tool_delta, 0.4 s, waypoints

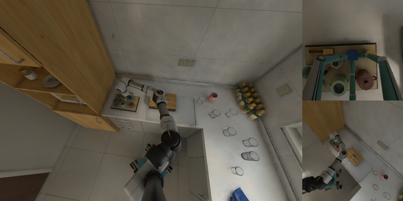R -258 1006 640, 6 97 22, 75 10 -65, 24, tips 0 -23 198, 20 12 199, -7 4 195. Base. Head -46 59. Camera 1077, 0 86 51, 100 0 0

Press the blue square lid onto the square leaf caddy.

R499500502500500500485t501517495i480478490m501499500 B500500500
